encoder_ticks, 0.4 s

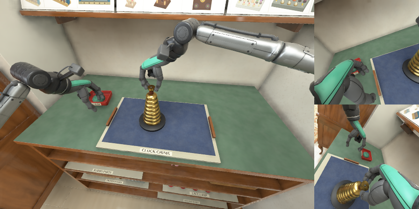R joints 105 34 -89 92 97 -59 -1, 558 -6 215, -1 -2 -100, 52 86 -2, 25, tips 16 28 124, 24 68 125, 6 67 125, -10 40 65, -21 39 59. L joints 38 47 -18 113 53 -80 37, 554 220 146, -1 -29 -96, -100 0 1, 59, tips 15 -10 124, 24 -84 126, 6 -84 125, -10 -40 66, -21 -39 59. Torso joints 246. Base. Camera 162 -5 485, 74 -4 -68, -5 -100 1
3246,2436,1038,3091,3149,1375,2034,25,16,28,124,24,68,125,6,67,125,-10,40,65,-21,39,59,2482,2588,1845,3330,2652,1137,2473,59,15,-10,124,24,-84,126,6,-84,125,-10,-40,66,-21,-39,59,246,0,0,2048

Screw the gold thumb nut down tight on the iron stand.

3192,2415,1105,3025,3231,1321,1823,7,16,41,121,23,63,123,6,61,123,-10,40,63,-21,39,58,2484,2588,1846,3331,2653,1135,2473,59,15,-9,124,24,-84,126,6,-84,125,-10,-40,66,-21,-39,59,245,0,0,2048
